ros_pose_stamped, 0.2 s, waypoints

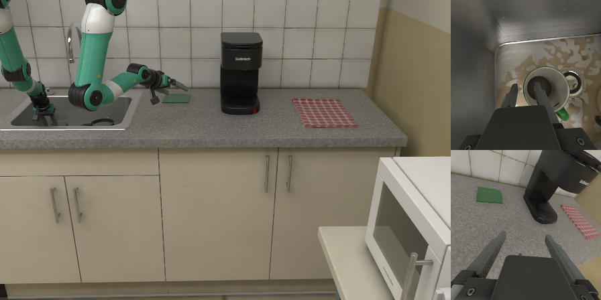R 305 -311 1073, 81 -30 -50, -16 -94 29, 80. L 389 321 816, 43 9 -90, 23 -97 1, 32. Base. Camera -1338 -847 1644, 88 18 -44, 20 -98 1
right_pose: {position: {x: 0.3045, y: -0.3111, z: 1.0726}, orientation: {x: 0.866, y: -0.001, z: 0.469, w: 0.171}}
right_gripper: {position: 0.0800}
left_pose: {position: {x: 0.3894, y: 0.3214, z: 0.8160}, orientation: {x: -0.968, y: -0.115, z: -0.222, w: 0.019}}
left_gripper: {position: 0.0323}
base: {forward: 0.0000, left: 0.0000, turn_left: 0.000}

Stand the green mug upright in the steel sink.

right_pose: {position: {x: 0.3045, y: -0.3111, z: 1.0727}, orientation: {x: 0.866, y: -0.001, z: 0.470, w: 0.171}}
left_pose: {position: {x: 0.3885, y: 0.3217, z: 0.8170}, orientation: {x: -0.968, y: -0.115, z: -0.222, w: 0.019}}
base: {forward: 0.0000, left: -0.0001, turn_left: 0.000}
